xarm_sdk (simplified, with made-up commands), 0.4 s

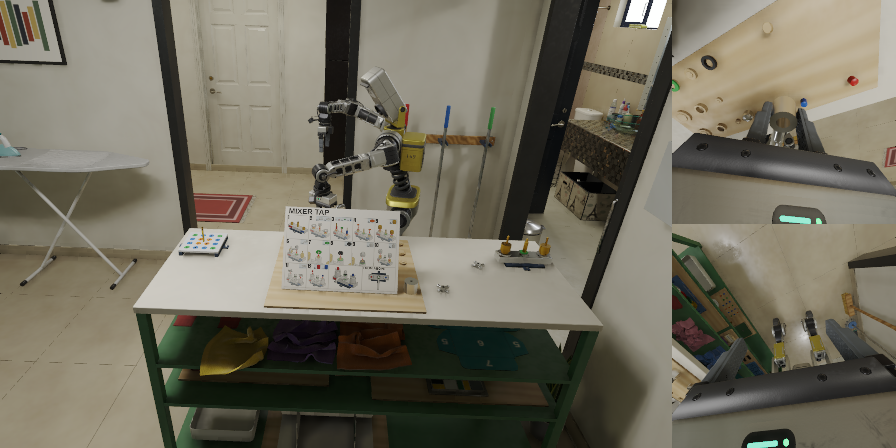R 405 7 262, 0 0 -100, 0 -100 0, 110. L 222 648 152, -6 -12 -99, 91 -41 0, 33. Base. Camera -200 2212 927, 21 -87 -44, -97 -25 3
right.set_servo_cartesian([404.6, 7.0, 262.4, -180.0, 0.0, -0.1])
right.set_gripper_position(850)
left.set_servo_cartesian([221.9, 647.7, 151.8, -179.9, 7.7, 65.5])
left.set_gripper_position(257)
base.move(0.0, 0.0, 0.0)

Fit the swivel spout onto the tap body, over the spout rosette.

right.set_servo_cartesian([404.5, 6.9, 262.4, -180.0, 0.0, -0.1])
left.set_servo_cartesian([221.9, 647.3, 152.4, -179.9, 8.0, 65.6])
left.set_gripper_position(181)
base.move(-6.4, 0.0, 0.6)
